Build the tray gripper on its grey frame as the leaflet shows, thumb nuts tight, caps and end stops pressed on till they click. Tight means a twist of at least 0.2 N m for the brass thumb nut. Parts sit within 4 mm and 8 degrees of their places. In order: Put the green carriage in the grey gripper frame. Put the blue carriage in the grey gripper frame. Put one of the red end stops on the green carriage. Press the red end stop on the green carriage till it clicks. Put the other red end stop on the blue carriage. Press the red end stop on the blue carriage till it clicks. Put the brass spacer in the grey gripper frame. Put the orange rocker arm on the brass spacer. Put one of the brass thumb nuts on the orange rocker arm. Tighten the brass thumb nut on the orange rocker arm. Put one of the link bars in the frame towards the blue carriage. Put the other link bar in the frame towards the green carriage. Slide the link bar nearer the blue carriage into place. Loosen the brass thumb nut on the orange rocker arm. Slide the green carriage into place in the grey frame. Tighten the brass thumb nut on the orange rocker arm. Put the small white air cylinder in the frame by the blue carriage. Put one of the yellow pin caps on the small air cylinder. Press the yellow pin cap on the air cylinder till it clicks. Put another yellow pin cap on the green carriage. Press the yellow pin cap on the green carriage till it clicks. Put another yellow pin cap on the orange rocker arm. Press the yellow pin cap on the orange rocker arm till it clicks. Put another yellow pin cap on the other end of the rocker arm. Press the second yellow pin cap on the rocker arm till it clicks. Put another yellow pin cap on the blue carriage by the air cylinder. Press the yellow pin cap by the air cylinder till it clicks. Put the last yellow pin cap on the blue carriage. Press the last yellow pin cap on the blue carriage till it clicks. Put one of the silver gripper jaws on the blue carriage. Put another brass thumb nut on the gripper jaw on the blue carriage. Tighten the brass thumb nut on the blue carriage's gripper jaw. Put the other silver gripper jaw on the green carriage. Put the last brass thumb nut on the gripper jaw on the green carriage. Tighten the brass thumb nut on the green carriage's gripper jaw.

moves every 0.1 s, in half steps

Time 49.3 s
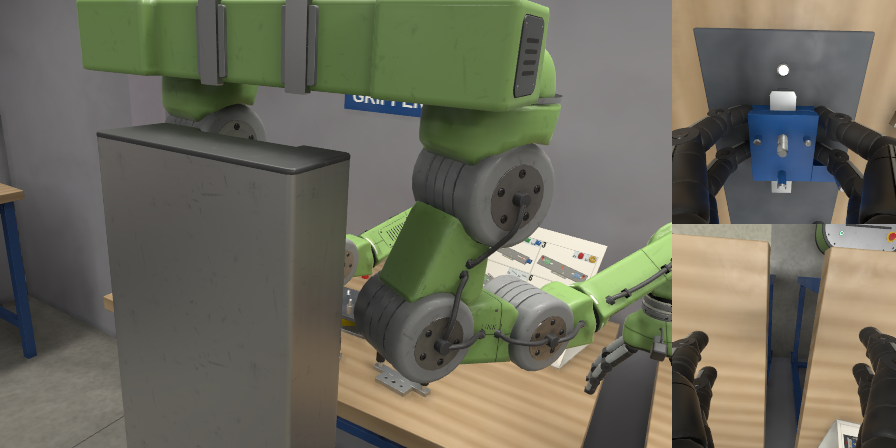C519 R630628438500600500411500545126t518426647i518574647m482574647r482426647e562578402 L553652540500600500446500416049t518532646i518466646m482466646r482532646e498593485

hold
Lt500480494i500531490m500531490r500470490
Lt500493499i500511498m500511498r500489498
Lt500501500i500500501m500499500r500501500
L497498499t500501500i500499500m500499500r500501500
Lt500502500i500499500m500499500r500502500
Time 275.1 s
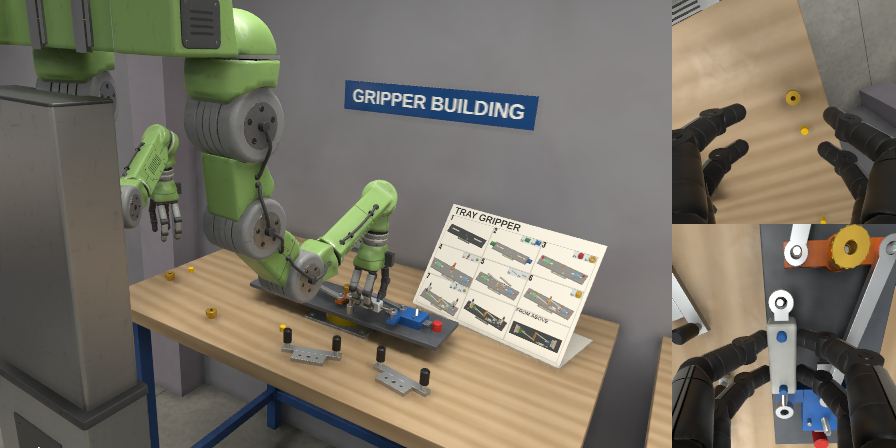C519 R524643544497600502553500585018t518482646i518516646m482516646r482482646e483600482 L383628608500600500443500582066t518541647i518459647m482459647r482541647e380588533

R500502496
hold
hold
R501498497
R501502497499500498500
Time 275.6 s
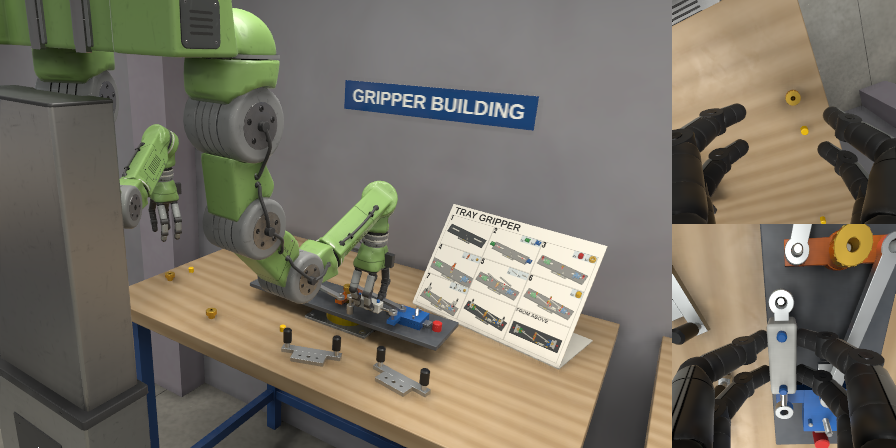C519 R524644543497600502553500584018t518482646i518516646m482516646r482482646e483600482 L383628608500600500443500582066t518541647i518459647m482459647r482541647e380588534

R499504498498500496500
R499508498498500496500
R499512498498500496500
R500512500
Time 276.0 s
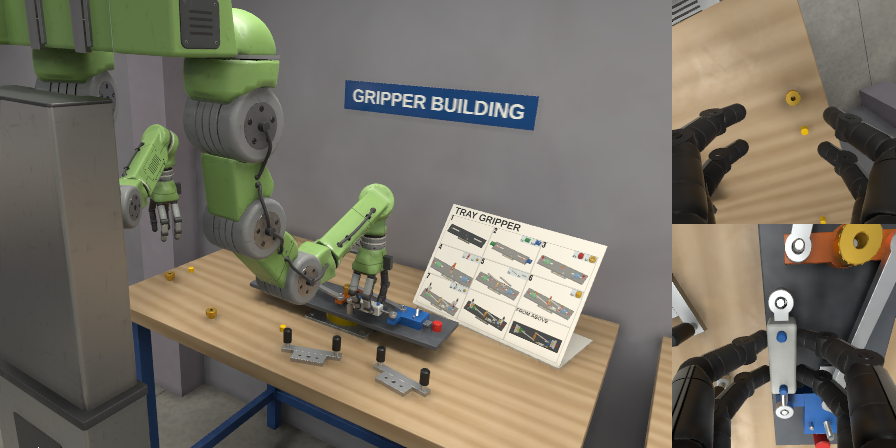C519 R524646544500600500554500584018t518482646i518516646m482516646r482482646e482601482 L383628608500600500443500582066t518541647i518459647m482459647r482541647e380588534

R499510498
hold
R499500498
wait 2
R499500498t500508497i500489496m500489496r500512496
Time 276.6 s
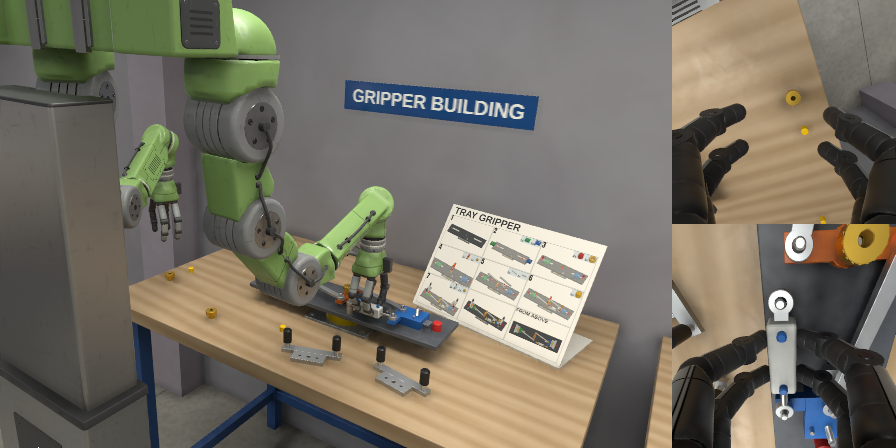C519 R524647544500600500553500584018t518482646i518516646m482516646r482482646e482601481 L383628608500600500443500582066t518541647i518459647m482459647r482541647e380588534

Rt501500500i500499500m500499500r500501500
Rt500499500i500501500m500501500r500499500
Rt500499500i500501500m500501500r500499500
Rt500498500i500502500m500502500r500498500
Rt500498500i500502500m500502500r500498500
Rt500496500i500504500m500504500r500496500
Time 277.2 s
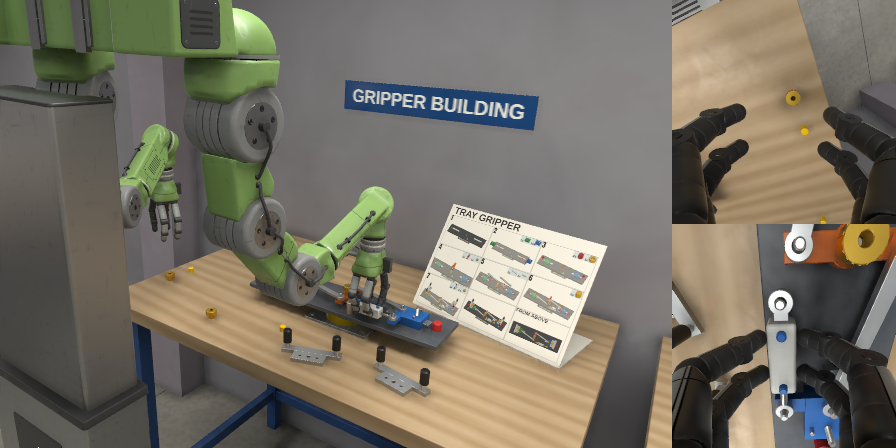C519 R524647544500600500553500584025t518478646i518519647m482519647r482478647e482601481 L383628608500600500443500582066t518541647i518459647m482459647r482541647e380588534

Rt500498500i500505500m500506500r500497500
hold
Rt500499500i500503500
hold
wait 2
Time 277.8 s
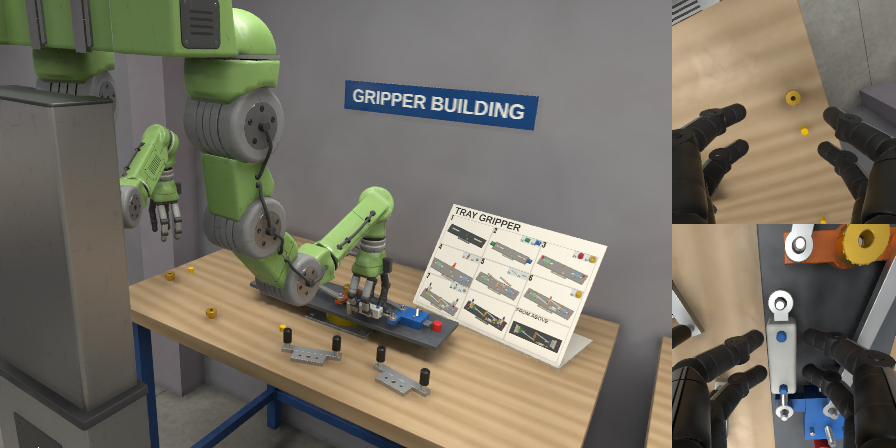C519 R524647544500600500553500584033t518475646i518524647m482525647r482476647e482601481 L383628608500600500443500582066t518541647i518459647m482459647r482541647e380588534

R497474499
R491450499500496500500
R472452501500476500500
R451470503500454500500
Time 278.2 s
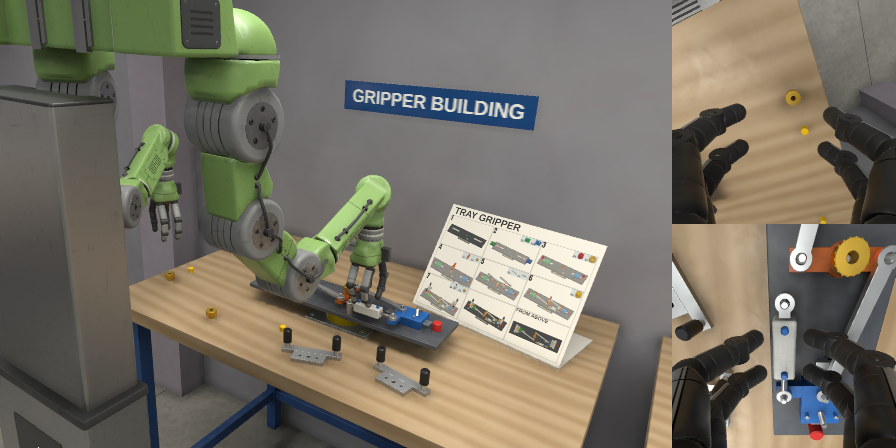C519 R522640544500600500547499588033t518475646i518524647m482525647r482476647e481600482 L383628608500600500443500582066t518541647i518459647m482459647r482541647e380588534

R441486505500442500500
R440494508498436501500
R440498508498434501500
R438500507501434502500
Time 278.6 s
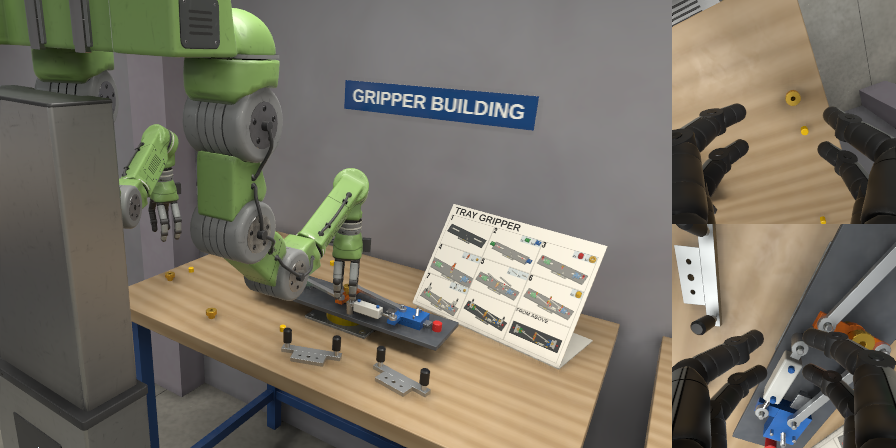C519 R509638546501600500502500600033t518475646i518524647m482525647r482476647e476599480 L383628608500600500443500582066t518541647i518459647m482459647r482541647e380588534

R440500506501436502500
R440500506500436500500
R440500506500434500500
R440498506501434502500
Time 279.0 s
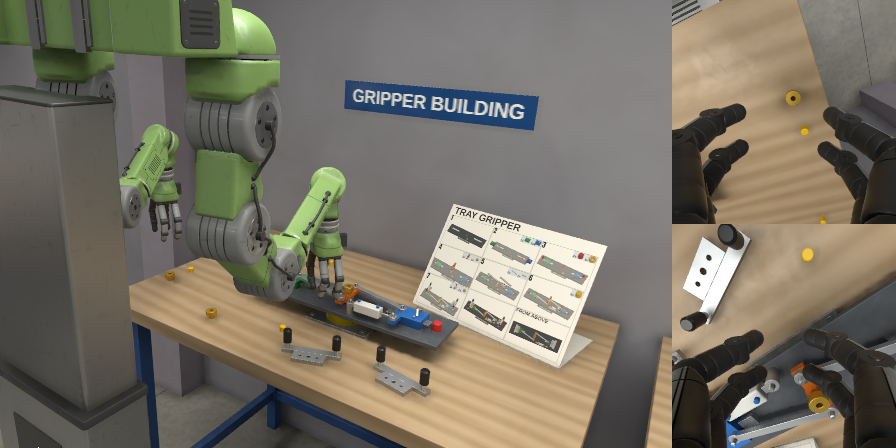C519 R496638548501600500455500589033t518475646i518524647m482525647r482476647e471598478 L383628608500600500443500582066t518541647i518459647m482459647r482541647e380588534

R440498506501436502500
R440500506500434500500
R440504506500434500500
R441510505501436502500
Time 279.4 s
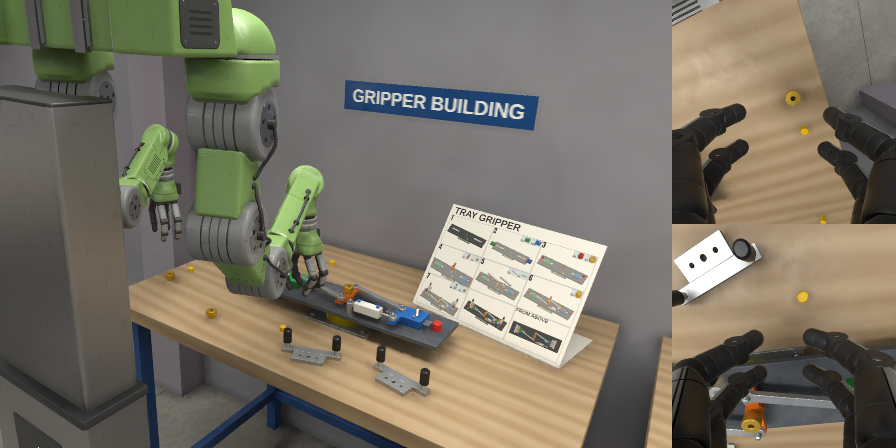C519 R482638549501600500418500557033t518475646i518524647m482525647r482476647e467598477 L383628608500600500443500582066t518541647i518459647m482459647r482541647e380588534

R450524504501436502500
R460538502500436500500
R474552500500444500500
R487560499501458502500
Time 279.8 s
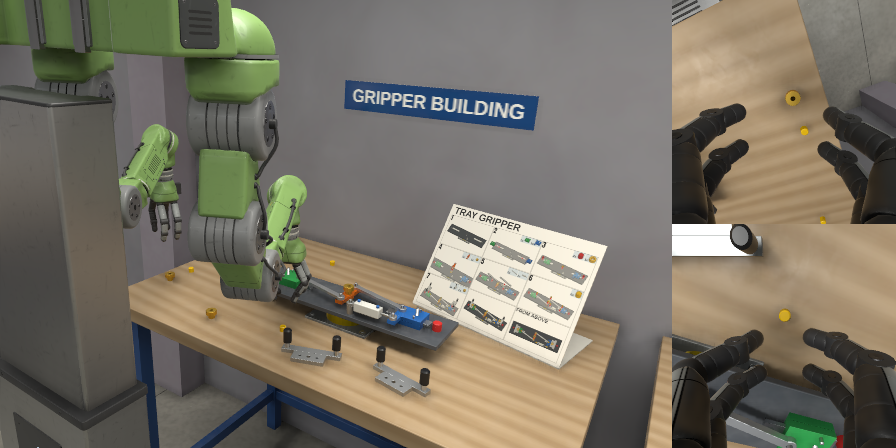C519 R473646551500600500401501514033t518475646i518524647m482525647r482476647e465600476 L383628608500600500443500582066t518541647i518459647m482459647r482541647e380588534

R497554499501478502500
R501542497
R501524497502500499500
hold
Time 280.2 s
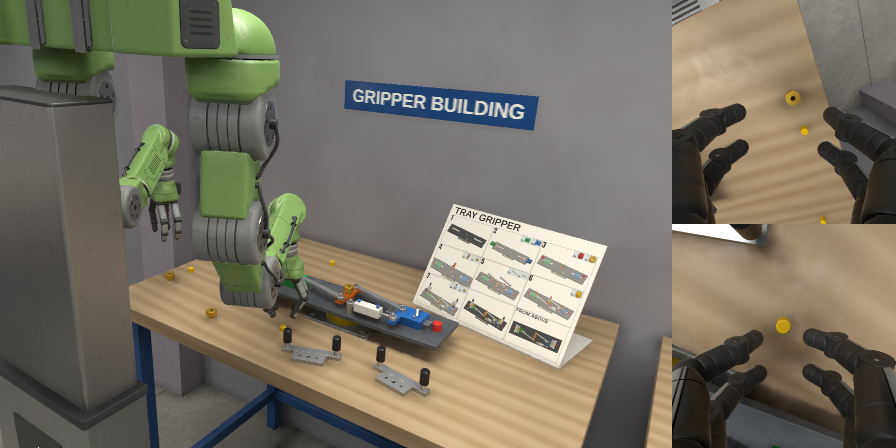C519 R473656551500600499400500504033t518475646i518524647m482525647r482476647e465602475 L383628608500600500443500582066t518541647i518459647m482459647r482541647e380588534

hold
hold
R500520496i500498500m500498499r500502500
R501540497t500505499i500492498m500491498r500508498
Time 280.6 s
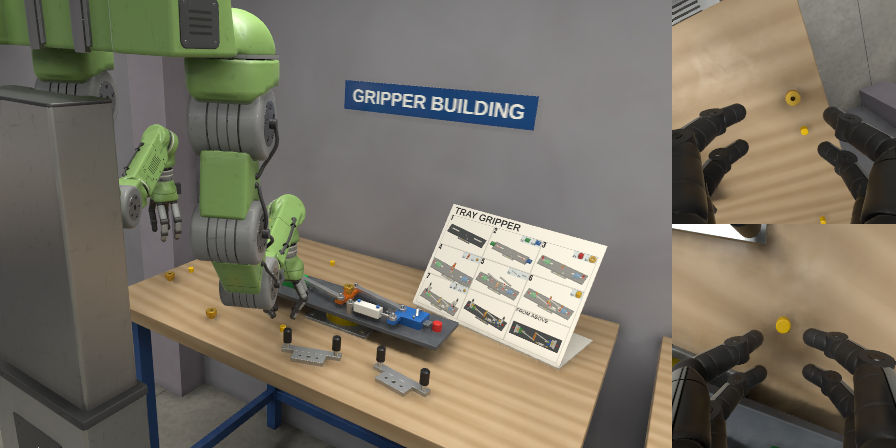C519 R473658551500600500400500504033t518475646i518524647m482525647r482476647e465603474 L383628608500600500443500582066t518541647i518459647m482459647r482541647e380588534

R499540498t500502500i500498500m500498500r500502500
R499526498t500503499i500495499m500495499r500505499
R501512497t500500501i500502501m500502501r500497501
Rr500498501
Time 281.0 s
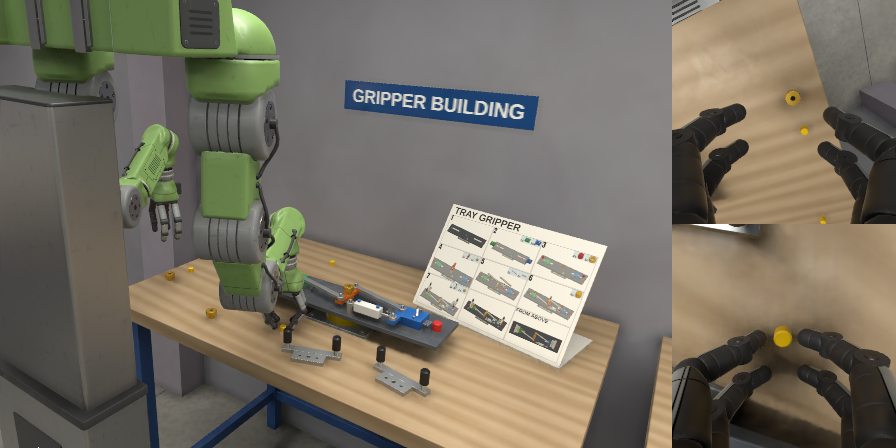C519 R473664551500600500400500504025t518478646i518520646m482520646r482480646e465604474 L383628608500600500443500582066t518541647i518459647m482459647r482541647e380588534

hold
hold
Rt500503500i500497500m500497500r500503500
Rt500506500i500495500m500495500r500506500
Rm500495500
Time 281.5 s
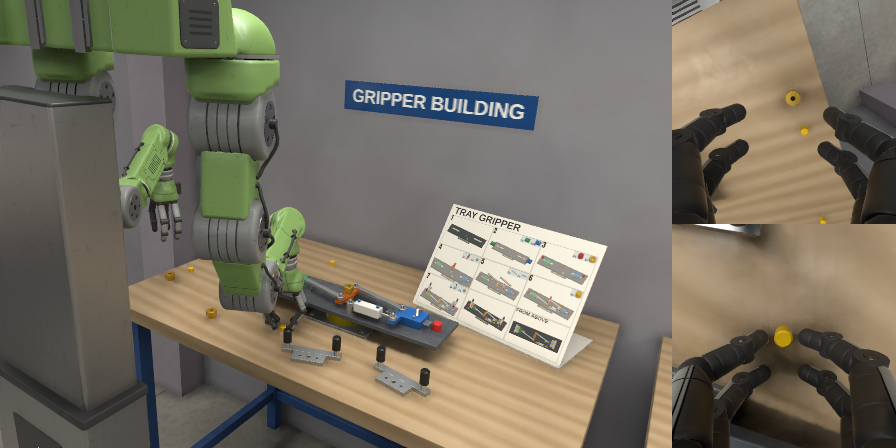C519 R473664551500600500400500504023t518481647i518519647m482519647r482480647e465604474 L383628608500600500443500582066t518541647i518459647m482459647r482541647e380588534

Rt500505500i500495500m500495500r500506500
Rt500505500i500495500m500495500r500506500
Rt500505500i500495500m500495500r500506500
Rt500501500i500499500m500495500r500506500
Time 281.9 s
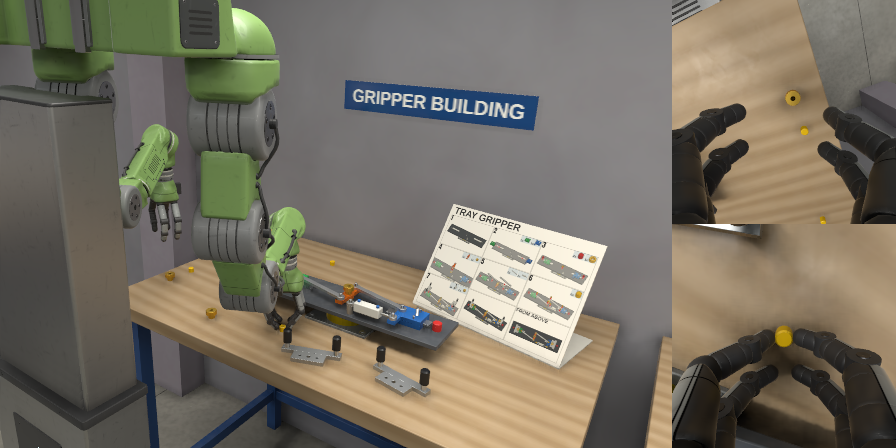C519 R473664551500600500400500504013t518486647i518515647m482514647r482487647e465604474 L383628608500600500443500582066t518541647i518459647m482459647r482541647e380588534

Rm500495500r500506500
Ri500500499m500495500r500506500
Rm500495500r500505500
Rt500502499i500498499r500501499
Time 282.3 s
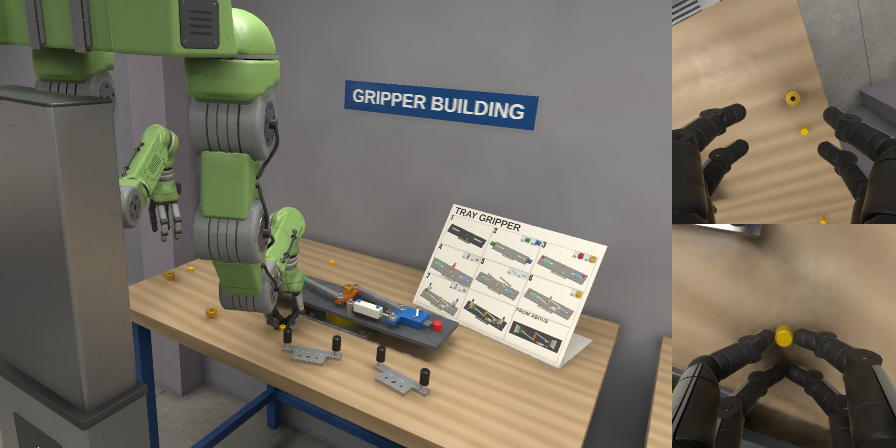C519 R473664551500600500400500504015t518486647i518516647m482508647r482494647e465604474 L383628608500600500443500582066t518541647i518459647m482459647r482541647e380588534

Rt500505498i500493498m500495497r500505497
Rt500509497i500488496m500491495r500510495
Rt500508497
R499496498
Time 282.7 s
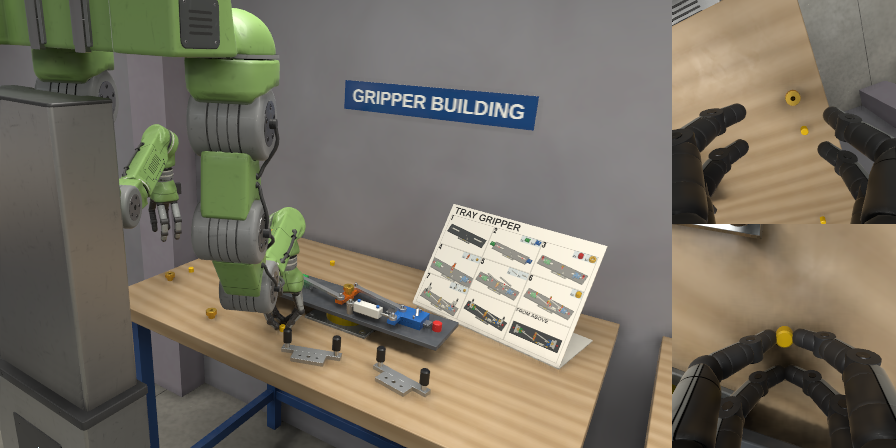C519 R473664551500600500400500504012t518487647i518515646m482507646r482495646e465604474 L383628608500600500443500582066t518541647i518459647m482459647r482541647e380588534

R499484498
R501468497500498500500
R503446497500486500500
R506430498500470500500
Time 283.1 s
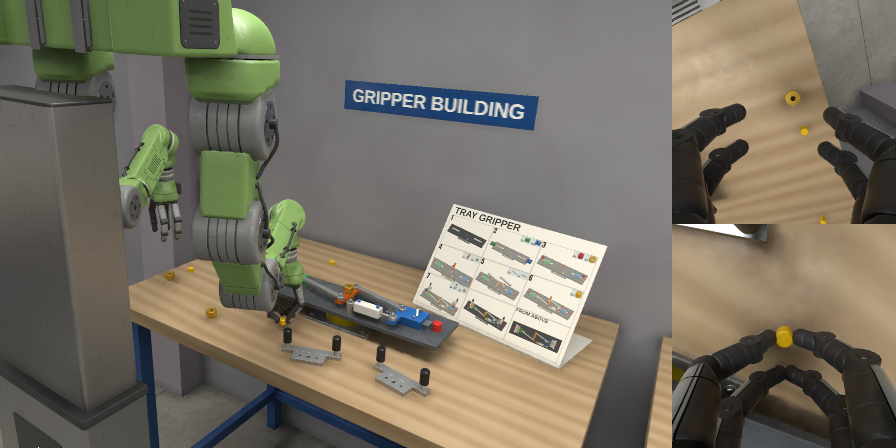C519 R473657551500600500400500500012t518487647i518515646m482507646r482495646e465603474 L383628608500600500443500582066t518541647i518459647m482459647r482541647e380588534

R516426497500452500500
R529432496500438500500
R542442497498430501500
R553452497498430501500
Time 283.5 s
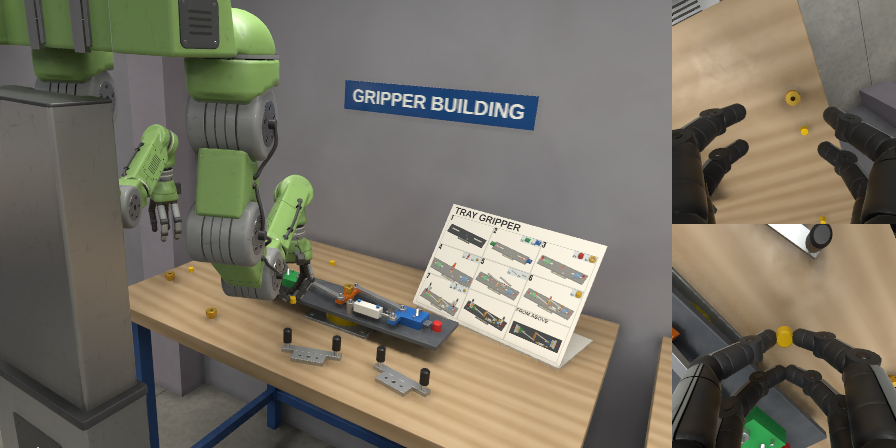C519 R479643551500600501409500459012t518487647i518515646m482507646r482495646e466597476 L383628608500600500443500582066t518541647i518459647m482459647r482541647e380588534

R564464497500432500500
R568474497500432500500
R570482496499430498500
R573488498501430497500e523470512 Le501502502
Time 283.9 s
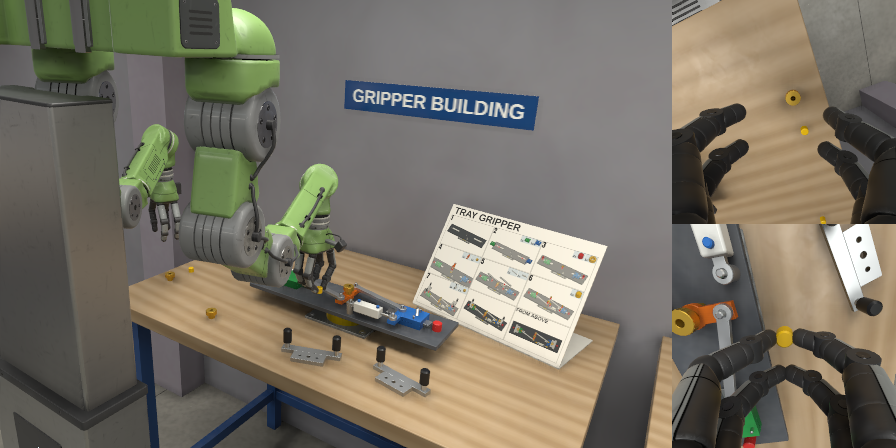C519 R493637550499600500441500419012t518487647i518515646m482507646r482495646e471591479 L383628608500600500443500582066t518541647i518459647m482459647r482541647e380588534

R572494496502432499500
R568498495502436499500
R553500497500450500500
R536498498499466498500
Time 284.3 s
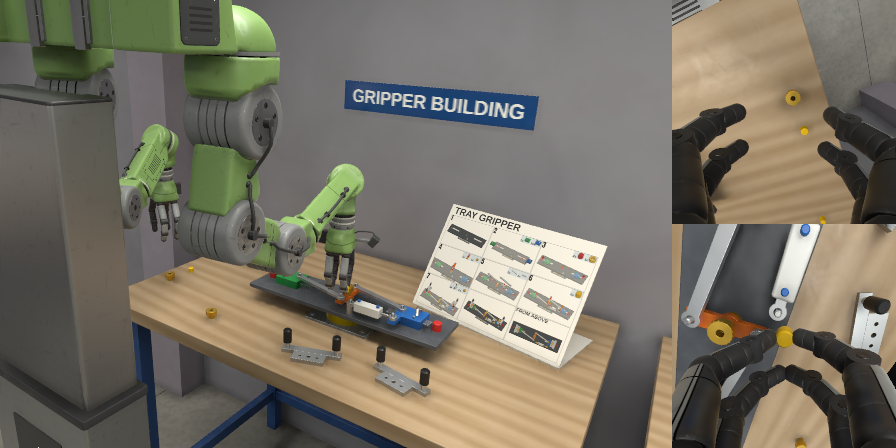C519 R507637550499600500483500402012t518487647i518515646m482507646r482495646e476587481 L383628608500600500443500582066t518541647i518459647m482459647r482541647e380588534

R518498497501484497500
hold
hold
hold
